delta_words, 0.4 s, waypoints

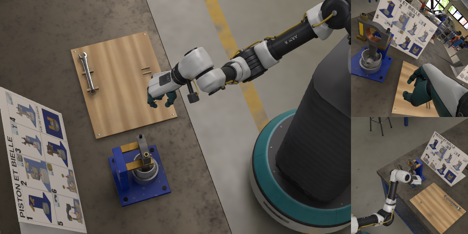R 3 1603 833, 2 100 -6, -100 1 -7, 12, tips 15 28 124, 15 66 125, 6 44 74, -10 40 66, -21 39 60. Base. Camera 1751, 3 90 44, 100 -3 0

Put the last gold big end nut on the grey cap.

R left 27 down 104 away 91 tipaway 4 ccw 5 tipleft 1 open 1t500500500i499501500m500500500r500500500l500500500 B500500500
